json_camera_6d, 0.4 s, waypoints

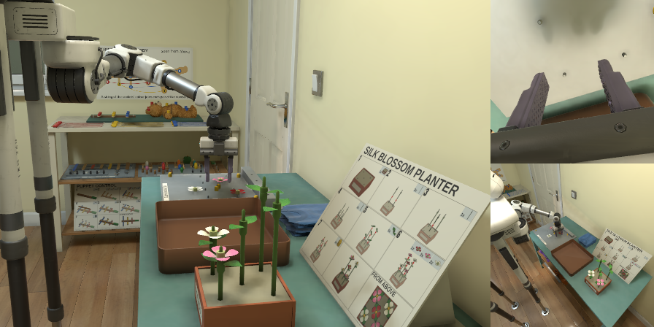R -81 42 1438, -2 97 23, 100 1 7, 55. Base. Camera 466, 2 -97 -23
{"arm": {"position": [-0.081, 0.042, 1.438], "rotation": [-0.062, -0.231, 0.971, 0.998, 0.009, 0.065], "gripper": 0.055}, "base": [0.000, 0.000, 0.000]}

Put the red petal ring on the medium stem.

{"arm": {"position": [-0.024, 0.052, 1.542], "rotation": [-0.169, -0.235, 0.957, 0.985, -0.019, 0.169], "gripper": 0.055}, "base": [0.000, 0.000, 0.000]}
